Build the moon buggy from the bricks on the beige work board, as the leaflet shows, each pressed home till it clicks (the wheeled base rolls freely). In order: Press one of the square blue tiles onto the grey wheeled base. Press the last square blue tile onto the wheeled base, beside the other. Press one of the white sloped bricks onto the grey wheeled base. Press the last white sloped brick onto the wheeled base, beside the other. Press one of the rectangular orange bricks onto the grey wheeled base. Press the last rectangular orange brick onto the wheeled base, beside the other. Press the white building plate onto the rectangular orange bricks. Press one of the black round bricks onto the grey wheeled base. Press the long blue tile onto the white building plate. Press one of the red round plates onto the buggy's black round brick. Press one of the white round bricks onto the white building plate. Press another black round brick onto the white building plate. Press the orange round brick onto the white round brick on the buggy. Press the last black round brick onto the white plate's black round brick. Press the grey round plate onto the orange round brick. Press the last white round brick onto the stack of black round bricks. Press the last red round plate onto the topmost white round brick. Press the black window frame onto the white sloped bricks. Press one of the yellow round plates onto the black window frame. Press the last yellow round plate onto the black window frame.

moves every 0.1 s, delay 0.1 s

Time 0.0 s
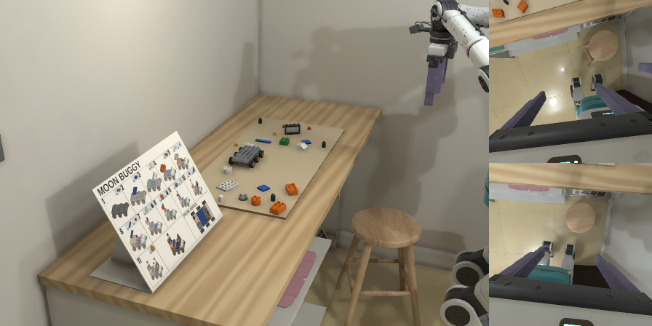C525 R666659758500600500544500590128e730610792 L642646692500600500544500590128e661609626

hold
R500498500 L500498500
R500494500e500494500 L500494500e500494500
R500488500e500487500 L500489500e500487500
R500483500e500482500 L500483500e500482499
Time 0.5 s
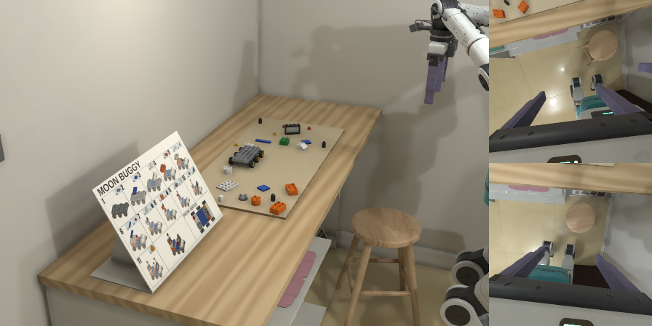C525 R666656758500600500544500590128e730607792 L641644692500600500544500590128e661606626

R500479500e500480500 L500478500e500480501
R500474500e499479499 L500474500e500479502
R500475500e499479499 L500475500e500479502
R500479500e500479500 L500479500e500479501
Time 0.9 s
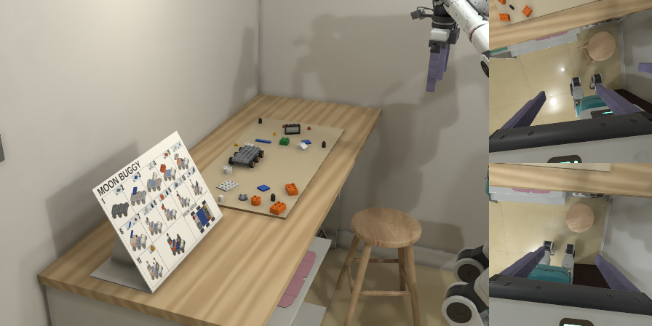C525 R666646758500600500544500590128e730600792 L642634692500600500544500590128e661599626

R500481500e500479500 L500481500e500479500
R500480500e500479500 L500480500e500479500
R500479500e500480500 L500479500e500479500
R500479500e500480500 L500479500e500480500
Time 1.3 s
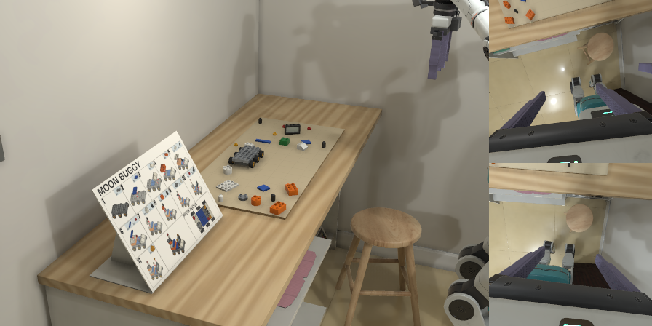C525 R666637758500600500544500590128e730591792 L641625692500600500544500590128e661590626

R500481500e500480500 L500481500e500480500
R500481500e500480500 L500481500e500480500
R500481500e500480500 L500481500e500480500
R500480500e500480500 L500480500e500480500
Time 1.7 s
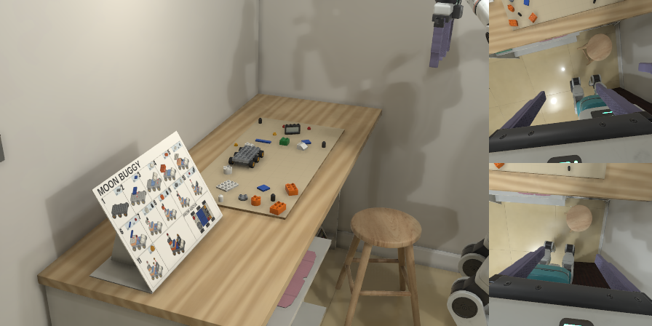C525 R666627758500600500544500590128e730580792 L642615692500600500544500590128e661579626

R500481500e500480500 L500481500e500480500
R500480500e500480500 L500480500e500480500
R500480500e500480500 L500480500e500480500
R500481500e500480501 L500481500e500480500
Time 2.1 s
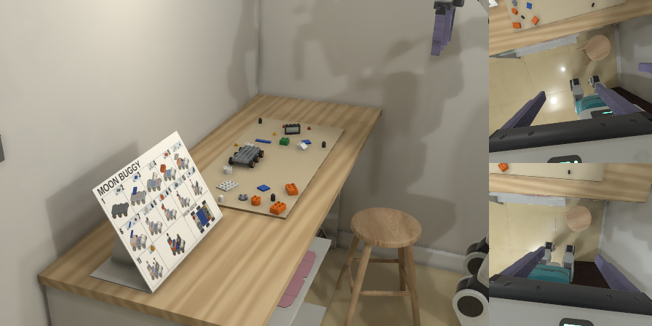C525 R666618758500600500544500590128e730571792 L642606692500600500544500590128e661570626

R500484500e500481502 L500484500e499481498
R500489500e501484502 L500489500e499484497
R500495500e501491501 L500495500e499492499
R500498500
